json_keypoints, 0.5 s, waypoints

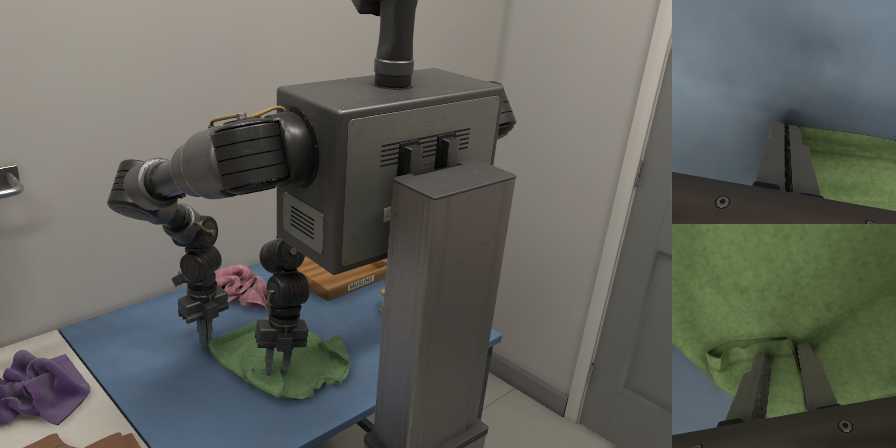R 290 77 821, 5 11 -99, -36 -92 -12, 26. L 484 161 826, 0 0 -100, 6 -100 0, 2. Base. Camera -767 727 1755, 72 -55 -41, -59 -81 4
{"right": {"points": [285.0, 63.8, 939.9, 298.9, 98.8, 823.6, 282.1, 55.9, 817.9]}, "left": {"points": [484.5, 161.4, 945.8, 485.2, 149.7, 825.8, 483.8, 172.1, 825.7]}, "base": [0.0, 0.0, 0.000]}

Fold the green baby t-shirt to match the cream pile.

{"right": {"points": [287.4, 69.9, 938.5, 298.8, 98.4, 821.4, 287.3, 69.3, 817.5]}, "left": {"points": [484.2, 161.6, 946.3, 484.8, 150.2, 826.3, 483.6, 171.8, 826.2]}, "base": [-0.1, 0.0, -0.001]}
